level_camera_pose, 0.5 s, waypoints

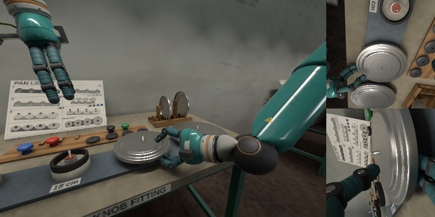R -11 195 335, -75 26 61, 20 96 -17, 38, tips 0 -10 146, 12 46 147, -12 46 147. L -229 26 280, 18 98 9, -52 1 85, 126, tips 0 75 145, 12 -74 147, -12 -74 147. Base. Head -24 14. Camera 261, 0 24 97, 100 0 0
R497549334425526561520596483038t500500500i500500500m500500500 L443507320518598509448501585126t500500500i500500500m500500500 B500500500 E500500

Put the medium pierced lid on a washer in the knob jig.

R502541331433548557536588469038 Lt500501500
